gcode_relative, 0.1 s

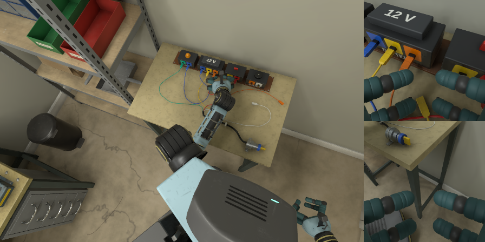R 316 -165 80, 35 74 -57, 91 -42 0, 18, tips 19 -17 109, 19 17 109, -19 17 109, -19 -17 109. L 441 440 39, 47 64 -61, 80 -59 0, 21, tips 19 19 109, 19 -19 109, -19 -17 109, -19 17 109. Base. Camera 73 74 983, 9 32 -94, 79 -61 -13

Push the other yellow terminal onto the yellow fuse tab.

T2 G91 G1 X0.0 Y-0.5 Z-5.4 A1.1 B-0.9 C-0.2 S22.3
